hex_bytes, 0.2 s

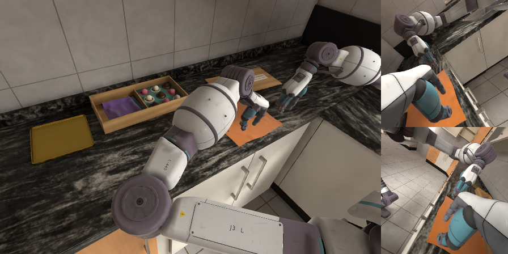R 454 565 728, 0 100 0, -84 0 -54, 22, tips 21 29 153, 22 87 155, 9 55 93. L 275 567 618, 0 100 1, -84 0 -54, 21, tips 21 -29 153, 22 -87 155, 8 -54 93. Base. Camera 662, 5 70 72, 100 -7 0

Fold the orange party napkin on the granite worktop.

7EF81E88E800800800D138008008008008008008008008007FC81588A800800800D37800800800800800800800800800801805800
